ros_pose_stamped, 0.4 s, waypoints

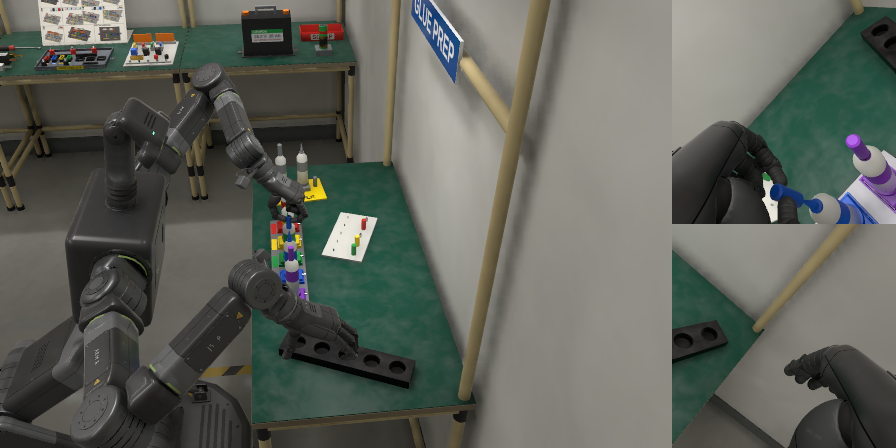R 450 -368 1022, 0 0 -100, 100 9 0, 96, tips 15 -12 123, 21 106 124, 4 106 125, -13 107 122, -28 104 102. L 416 134 949, 0 0 -100, -97 25 0, 3, tips 18 -33 107, 18 -58 108, 7 -45 63, -11 -43 56, -22 -41 51. Base. Camera 401 -1154 1898, 8 80 -60, 99 -10 0
right_pose: {position: {x: 0.4503, y: -0.3685, z: 1.0223}, orientation: {x: 0.674, y: 0.739, z: 0.000, w: 0.001}}
right_gripper: {position: 0.0960}
right_thumb: {thumb_x: 0.0150, thumb_y: -0.0120, thumb_z: 0.1231}
right_index: {index_x: 0.0211, index_y: 0.1056, index_z: 0.1242}
right_middle: {middle_x: 0.0039, middle_y: 0.1063, middle_z: 0.1253}
right_ring: {ring_x: -0.0125, ring_y: 0.1067, ring_z: 0.1216}
right_little: {little_x: -0.0281, little_y: 0.1044, little_z: 0.1022}
left_pose: {position: {x: 0.4159, y: 0.1342, z: 0.9493}, orientation: {x: -0.612, y: 0.791, z: -0.002, w: 0.001}}
left_gripper: {position: 0.0034}
left_thumb: {thumb_x: 0.0179, thumb_y: -0.0331, thumb_z: 0.1066}
left_index: {index_x: 0.0183, index_y: -0.0577, index_z: 0.1084}
left_middle: {middle_x: 0.0065, middle_y: -0.0453, middle_z: 0.0632}
left_ring: {ring_x: -0.0105, ring_y: -0.0426, ring_z: 0.0564}
left_little: {little_x: -0.0220, little_y: -0.0415, little_z: 0.0512}
base: {forward: 0.0000, left: 0.0000, turn_left: 0.000}

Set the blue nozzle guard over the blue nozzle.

right_pose: {position: {x: 0.4502, y: -0.3685, z: 1.0223}, orientation: {x: 0.674, y: 0.739, z: 0.000, w: 0.001}}
left_pose: {position: {x: 0.4170, y: 0.1337, z: 0.9174}, orientation: {x: -0.612, y: 0.791, z: -0.008, w: 0.017}}
left_gripper: {position: 0.0000}
left_thumb: {thumb_x: 0.0180, thumb_y: -0.0366, thumb_z: 0.1045}
left_index: {index_x: 0.0192, index_y: -0.0523, index_z: 0.1054}
left_middle: {middle_x: 0.0065, middle_y: -0.0452, middle_z: 0.0634}
left_ring: {ring_x: -0.0107, ring_y: -0.0428, ring_z: 0.0562}
left_little: {little_x: -0.0213, little_y: -0.0415, little_z: 0.0518}
base: {forward: 0.0000, left: -0.0002, turn_left: 0.000}
